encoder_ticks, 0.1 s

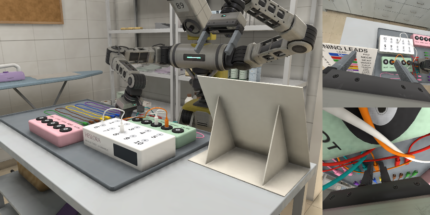R joints 94 19 -108 87 -93 100 -16, 454 -154 23, -6 -47 -88, 99 -13 0, 20. L joints 123 62 -87 99 -85 84 25, 503 283 339, 60 -16 -79, -26 -97 0, 110. Torso joints 373. Base. Camera 1294 659 388, -78 -57 -26, -58 81 -2
3113,2267,819,3034,988,3189,1868,20,3443,2749,1055,3175,1079,3000,2335,110,373,0,0,2048

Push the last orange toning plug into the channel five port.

3111,2270,818,3037,986,3186,1868,20,3442,2749,1055,3175,1079,2999,2335,110,373,0,0,2048
